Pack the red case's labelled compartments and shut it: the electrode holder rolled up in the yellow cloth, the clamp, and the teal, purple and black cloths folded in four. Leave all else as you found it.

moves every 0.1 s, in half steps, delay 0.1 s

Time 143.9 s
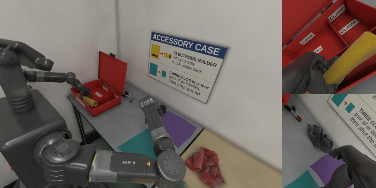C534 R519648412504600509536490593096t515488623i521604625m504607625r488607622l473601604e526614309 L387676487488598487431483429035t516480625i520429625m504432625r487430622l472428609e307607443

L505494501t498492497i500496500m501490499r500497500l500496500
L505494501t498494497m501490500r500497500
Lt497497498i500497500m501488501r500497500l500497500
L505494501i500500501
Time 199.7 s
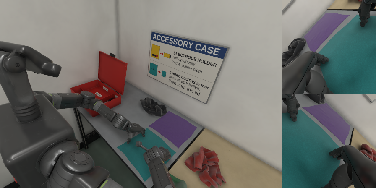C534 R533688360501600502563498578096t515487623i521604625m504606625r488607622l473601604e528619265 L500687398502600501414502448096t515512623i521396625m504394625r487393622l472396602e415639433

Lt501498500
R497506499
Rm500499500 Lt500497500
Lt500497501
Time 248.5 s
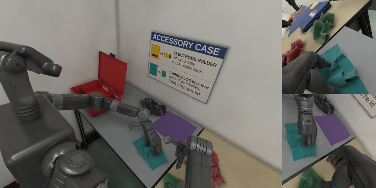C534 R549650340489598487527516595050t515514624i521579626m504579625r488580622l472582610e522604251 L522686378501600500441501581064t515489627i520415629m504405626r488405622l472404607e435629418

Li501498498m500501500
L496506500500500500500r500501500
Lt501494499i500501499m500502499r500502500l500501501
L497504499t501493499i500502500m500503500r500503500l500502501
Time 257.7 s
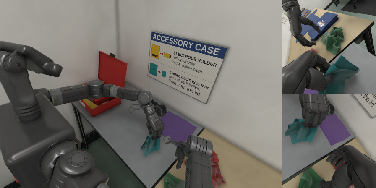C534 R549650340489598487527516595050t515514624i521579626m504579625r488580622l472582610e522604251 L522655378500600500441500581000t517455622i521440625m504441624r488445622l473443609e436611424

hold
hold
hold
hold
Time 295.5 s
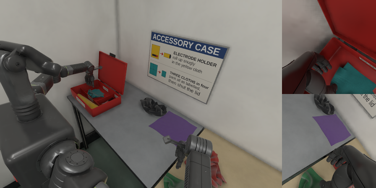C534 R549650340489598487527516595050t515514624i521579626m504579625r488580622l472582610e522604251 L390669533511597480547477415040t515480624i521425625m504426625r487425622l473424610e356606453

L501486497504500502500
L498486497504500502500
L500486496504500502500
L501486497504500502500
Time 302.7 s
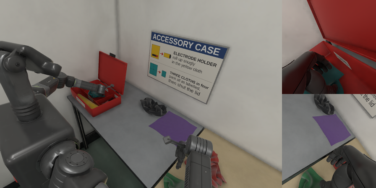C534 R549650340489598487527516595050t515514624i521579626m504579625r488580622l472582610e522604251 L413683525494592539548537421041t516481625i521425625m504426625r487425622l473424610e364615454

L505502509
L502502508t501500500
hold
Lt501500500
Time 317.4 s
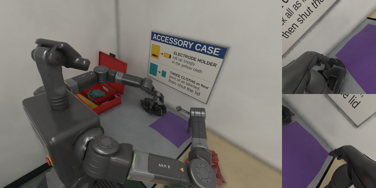C534 R588664407501600502555498583096t515488623i521603625m504607625r487607622l472605602e551623311 L539659453501600501419501442096t515512623i521395624m504394625r487393622l472395602e441603450

R505534520 L548536483501504497500
R502538520 L543542486
R500540516e495512519 L535546488e538546454
R498542513e495512515 L529552490
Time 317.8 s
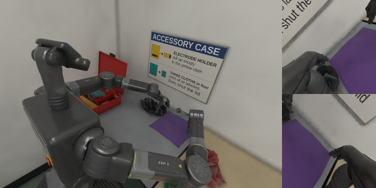C534 R589671410501600501555498583096t515488623i521604625m504607625r487607622l472605602e551626315 L548666450501600501417502444096t515512623i521395624m504394625r487393622l472395602e448608443

R498542508 L523558491
R497544507 L519560493
R499538505 L513556494
R496530505 L510544497
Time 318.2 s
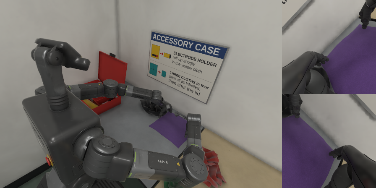C534 R590680413501600502555498583096t515488623i521604625m504607625r487607622l472605602e550629317 L554678448501600501417502444096t515512623i521395624m504394625r487393622l472395602e454617434

R496520505 L503532498
R497510502 L499516498
L497504499
hold
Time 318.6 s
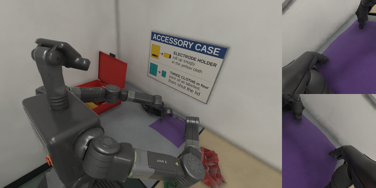C534 R589686413501600502555498583096t515488623i521604625m504607625r487607622l472605602e549631319 L556686448502600501417502444096t515512623i521395624m504394625r487393622l472395602e457621428

hold
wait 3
L495494499
hold
hold
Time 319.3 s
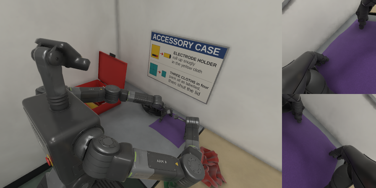C534 R589686413501600502555498583096t515488623i521604625m504607625r487607622l472605602e549631319 L556686448502600501417502444096t515512623i521395624m504394625r487393622l472395602e457621428

hold
hold
R497498499 L497500499
R497502499 L497502499
R498504501 L496504498
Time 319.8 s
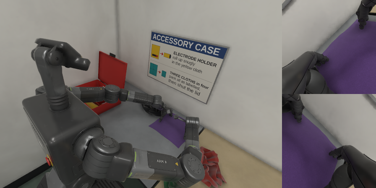C534 R589686413501600502555498583096t515488623i521604625m504607625r487607622l472605602e549631319 L556686448502600501418502444096t515512623i521395624m504394625r487393622l472395602e457621428

R498506501 L496504498
R497506499 L496504500
R496506500 L496504500
R496506500 L497504499
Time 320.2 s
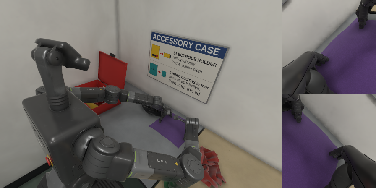C534 R590688413501600502555498583096t515488623i521604625m504607625r487607622l472605602e548632319 L556687448502600501417502444096t516512623i521395624m504394625r487393622l472395602e457622427

R497508499500502500500 L497504499
hold
Rm501499500 L497506499m501500500
Rt502501500
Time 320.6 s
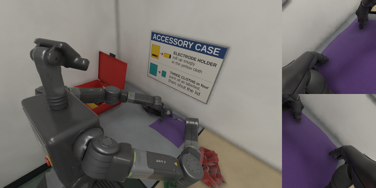C534 R590688414501600502556498583096t514487623i521604625m504607625r487607622l472605602e548632319 L556687448502600501418502444096t515512623i521395624m504394625r487393622l472395602e458622426

Lm501499500
hold
L496504500
Rt502502501
hold
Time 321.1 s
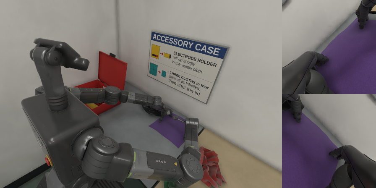C534 R590688414501600502556498583096t515487622i521604625m504607625r487607622l472605602e548632319 L556687448502600501418502443096t515512623i521395624m504394625r487393622l472395602e458622426

Rt502503501 Lt499500500
Rt502504501
Rm500499501
Rt502505501 Lm500500501
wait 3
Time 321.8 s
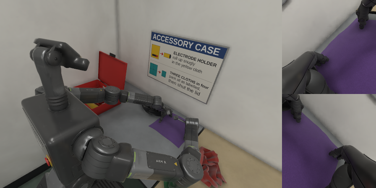C534 R590688413501600502556498583096t515489623i521604625m504607625r487607622l472605602e548632319 L556687448502600501418503443096t515512623i521395624m504394626r487393622l472395602e458622426

Lt499501499
hold
hold
hold
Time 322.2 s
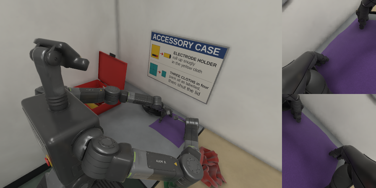C534 R590688413501600502556498583096t515490623i521604625m504607625r487607622l472605602e548632319 L556687448502600502418503443096t515513622i521395624m504394626r487393622l472395602e458622426

Lt499499500
Rm499498500 Lt499497501m501499500
Lt499496501
hold
Rm500498501 Lt500495501
Lt500495501m500499500
Lt500497501
Lt500498500
hold
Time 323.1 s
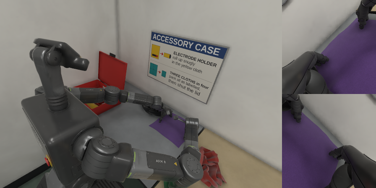C534 R590688414501600502556498583096t515490623i521604625m504607625r487607622l472605602e548632320 L556687448502600502418503443096t515510623i521395624m504393625r487393622l472395602e458622426

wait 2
Rm500497500
hold
Rt500504502i500497501m500495500r500496500l500498501 Lt501494502i500504501m500505499r501505500l500504502
Rm500494501r500495500l500496502 Lm500506499
Rm500496500r500497500l500498501 L497504499498500501500t500494503i500505501m500504500r500502500l500501501
Rt500505501i500501499m500499500r500495500l500497502 Lt500493502i500502501r500504500l500501501
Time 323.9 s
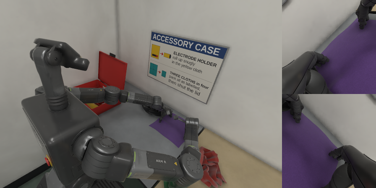C534 R590688414501600502556498583096t515490624i521602626m504604625r487604622l472602603e548632320 L556687448502600501418502444096t515509623i521398625m504397624r488398622l472399604e458622426

Rt500512503i500498501m500498501 Lt500495501i500504500m500505501r500502500l500499500
Rt500520504i500494502m500496501 L498506501500500500500t501493502i500503501m500504501r500506500l500504502
Rt501525504i499492502m500494501l501498501 L498506501t501485502i500506501m500506501l500505503
R499508498 Lt501477503i499509502m500507501
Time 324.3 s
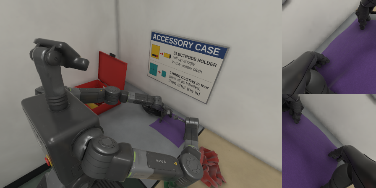C534 R589687414501600501556498583090t514494625i521597627m504601626r487599622l472599605e548632320 L556687448501600501417502444092t514507624i521401626m504399625r488402622l472401605e458622425

Rt501519502 Lt501477502i499509502
R500510500t501516501 Lt501482501i500507501r500501500
R501510502t501514500m500499500r500499500 L498508504500500500500t501485500i500505500m500502500r500502500l500501500
R501508502i500499500 Lt501487500m500502500
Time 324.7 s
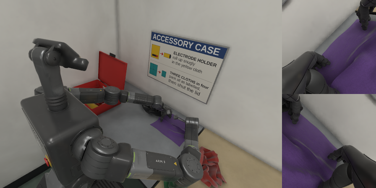C534 R589687413500600501556499583075t514505627i520592628m504597626r487599622l472598606e548632320 L556687447501600500417501444073t514494626i521408628m504405626r488404622l472404606e458622425

R499508503t501512500m500499500l500499500 L500506504t501488499i500503499m500503499r500502500l500501501
R499508503i500498500m500498500r500498500l500499501 Lt501488499i500504500m500503500r500502500l500501501
R499508503500500500500t501511499l500499501 Lt501489499i500504500m500503500r500503500l501503501
Ri500498500m500498500r500498500 Lt501489498i500506499m500505500r500506500l501505502
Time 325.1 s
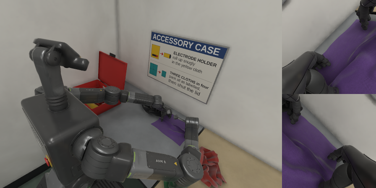C534 R589687413500600501556499583069t514509627i520590628m504596626r487597622l472597606e548632320 L556687447500600500417500444060t514486626i521413627m504408625r488407622l472405607e458622425

R498506501t501510499m500498500r500498500l500498501 L498506504500500500500t501489498i500507499m500506500r500507500l500506502
Rt501509498i500496499m500496499r500496500l500497501 Lt501488497i500509498m500509499r500509500l500509501
Rt501509498i500495499m500495499r500495500l500497501 Lt501494498m500508499r500509500l500509500
Rt501511497i500492498m500493499r500493500l500495502 Lt500503500i500503499m500504500r500504500l500504500
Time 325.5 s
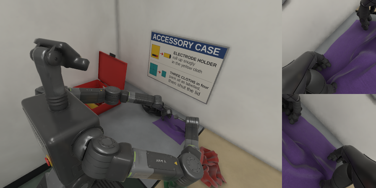C534 R589687414500600501556500583059t515516625i520588627m504592626r487594622l473594607e548632320 L556687448501600500417501444041t516474623i521419626m504416625r488416622l473415610e458622425

Rt501513497i500490498m500491499r500490500l500492502 Lt500511501i500499500m500501500
R499504498t501511498i500490499m500491500r500490500l500490501 Lt499516501i500496500m500498500r500496500l500497500
R499504498t500505499i500493499m500493500r500492500l500492500 Lt499511501i500498501m500500501r500499500l500499500
Rt500496501i500497500m500497500r500496500l500497500 Lt500510501i500497501m500499501r500499500l500499500
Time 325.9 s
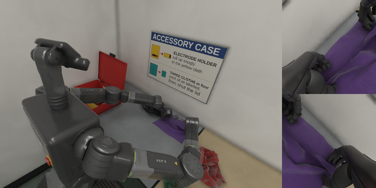C534 R590687414500600501556499583036t516530622i520579626m504582625r487582622l473583609e548632320 L556687448501600500417501444050t515484624i521420625m504418625r488417622l472416609e458622426

R498504497497500499500t499487502i500502500m500500501r500501500l500501500 Lt500507501
Rt499483502i500504500m500501500l500503500 Lt500505500i500497500
Rt499483501i500504500m500501500 L496504500
Rt499485501m500501500r500501500
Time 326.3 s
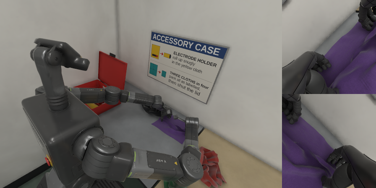C534 R590687414501600501556499583043t515522624i521580625m504581625r487582622l473583609e548632320 L556687448501600500417501444057t515491625i521419626m504418625r488417622l472416609e458622426

Rt500487500r500501500 Lt501501500i500497500
Rt500489500 Lt501500500
R496506498 Lt501498500i500500499m499500500r500503500l500502500
Lt501493500i500504500m500502500r500506500l500506500
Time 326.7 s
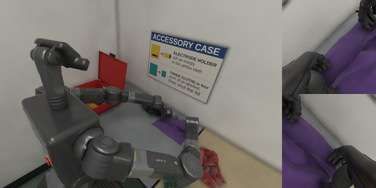C534 R590687414501600500556499583059t515508624i521582625m504582625r487583622l473585609e548632320 L556687448501600500417501444059t515492624i521418626m504418625r488417622l472416609e458622425

Lt501488500i500506500m500503500
Rt500498500 Lr500504500l500504500
Rt500506500i500498500m500499500r500494500l500494500 Lt500493500m500503500r500504500l500503500
Rt501511500i500495500m500498500 Li500504500m500503500r500505500l500504500
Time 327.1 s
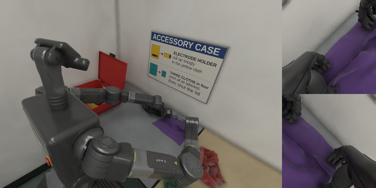C534 R590687414501600500556499583060t515507624i521582625m504582625r487583622l473584609e548632320 L556687448501600500417501444048t515484624i521422625m504420625r488423622l472422609e458622425

Rt501514500i500494500m500497500 Lt500498500m500503500l500504500
Rt501511500r500497500l500498500 Lt500499500m500503500r500503500l500503500
Rm500497500r500497500l500497500 Lr500502500l500503500
Rt500505500i500498500m500497500r500496500l500496500 Li500503500m500502500r500502500
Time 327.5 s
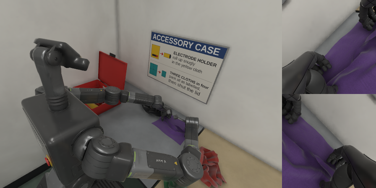C534 R589687413500600500556500583050t515514624i521577626m504580625r487577622l472579609e548632320 L556687448501600500417501444045t515483625i521423626m504423625r488428622l472426609e459622425

Rm500497500
Rt500503500i501500500m500499500r500501500l500501500 Lt500501500i500501500m500499500r500498500l500497500
Rt500501500i500502500r500504500l500505500 Lt500502500i500498500m500496500r500492500l500492500
Ri500503500m500501500r500506500l500506500 Lt500503500i500496500m500495500r500490500l500491500
